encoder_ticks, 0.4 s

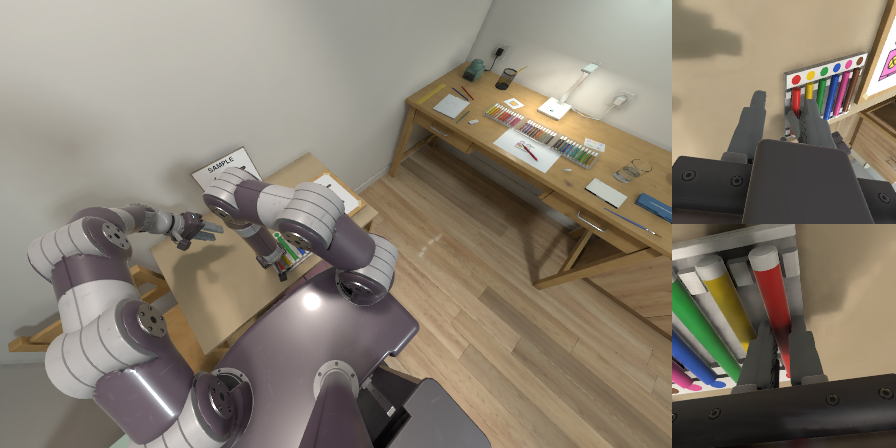R joints -27 46 41 98 21 -21 5, 383 -61 25, 29 0 -96, -1 100 0, 16. L joints -4 56 18 65 -142 -54 146, 536 44 156, -11 -48 -87, -18 -85 50, 34. Torso joints 782. Base. Camera -7 -43 860, 36 -32 -88, -66 -75 0
1746,2568,2511,3168,2285,1805,2107,16,2000,2680,2249,2783,427,1438,3712,34,782,0,0,2048

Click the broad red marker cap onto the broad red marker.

1746,2578,2511,3159,2286,1806,2109,0,2000,2681,2249,2782,427,1437,3712,34,782,0,0,2048
